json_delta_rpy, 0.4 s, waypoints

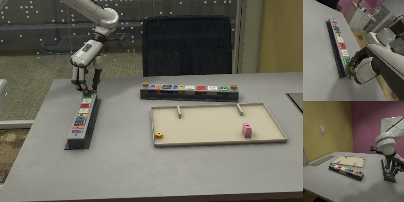R 525 136 66, 0 0 -100, -77 -63 0, 26, tips 21 43 176, 34 90 178, 9 90 177, -14 59 83, -31 58 76. Base. Camera 624 -1525 741, 9 91 -41, 99 -11 -2

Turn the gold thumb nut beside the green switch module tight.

{"arm": {"position": {"x": -0.7, "y": -0.2, "z": -0.1}, "rotation": {"roll": -0.3, "pitch": -0.1, "yaw": 51.4}, "grip": 0.20, "thumb": {"thumb_x": 0.6, "thumb_y": -0.6, "thumb_z": 0.0}, "index": {"index_x": 0.0, "index_y": 0.3, "index_z": 0.0}, "middle": {"middle_x": 0.0, "middle_y": 0.2, "middle_z": 0.0}, "ring": {"ring_x": 0.0, "ring_y": -3.3, "ring_z": 5.9}, "little": {"little_x": 1.1, "little_y": -2.7, "little_z": 5.0}}, "base": {"forward": 0.1, "left": 0.0, "turn_left": 0.0}}
